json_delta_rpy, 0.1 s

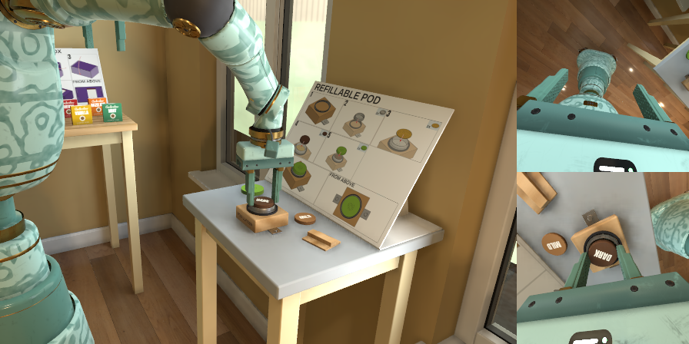R 287 -534 57, -1 0 -100, -77 64 1, 46. L 349 -6 339, 0 0 -100, 0 -100 0, 110. Base. Camera -412 -922 403, 82 47 -34, 51 -86 3

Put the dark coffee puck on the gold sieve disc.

{"right": {"grip": 0.64}}
